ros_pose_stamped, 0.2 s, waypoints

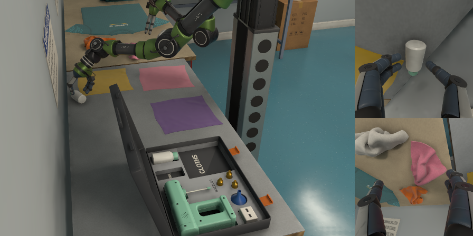R 278 -549 184, 18 -29 -94, 36 91 -21, 126, tips 0 -75 146, 12 74 147, -12 74 147. L 698 -80 54, 27 -10 -96, 85 48 19, 50, tips 0 33 145, 12 -33 146, -12 -33 146. Base. Camera 563 1454 884, -18 -81 -56, -98 22 0
right_pose: {position: {x: 0.2777, y: -0.5493, z: 0.1845}, orientation: {x: 0.169, y: 0.971, z: -0.127, w: 0.115}}
right_gripper: {position: 0.1261}
right_thumb: {thumb_x: 0.0000, thumb_y: -0.0749, thumb_z: 0.1456}
right_index: {index_x: 0.0115, index_y: 0.0736, index_z: 0.1467}
right_middle: {middle_x: -0.0115, middle_y: 0.0737, middle_z: 0.1467}
left_pose: {position: {x: 0.6975, y: -0.0795, z: 0.0541}, orientation: {x: 0.508, y: 0.849, z: 0.026, w: 0.145}}
left_gripper: {position: 0.0496}
left_thumb: {thumb_x: 0.0000, thumb_y: 0.0334, thumb_z: 0.1449}
left_index: {index_x: 0.0115, index_y: -0.0334, index_z: 0.1460}
left_middle: {middle_x: -0.0115, middle_y: -0.0332, middle_z: 0.1463}
base: {forward: 0.0000, left: 0.0000, turn_left: 0.000}

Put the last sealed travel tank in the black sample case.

right_pose: {position: {x: 0.2777, y: -0.5494, z: 0.1845}, orientation: {x: 0.169, y: 0.971, z: -0.127, w: 0.115}}
left_pose: {position: {x: 0.7007, y: -0.0799, z: 0.0461}, orientation: {x: 0.507, y: 0.849, z: 0.026, w: 0.145}}
left_gripper: {position: 0.0466}
left_thumb: {thumb_x: 0.0000, thumb_y: 0.0344, thumb_z: 0.1459}
left_index: {index_x: 0.0115, index_y: -0.0334, index_z: 0.1470}
left_middle: {middle_x: -0.0115, middle_y: -0.0332, middle_z: 0.1473}
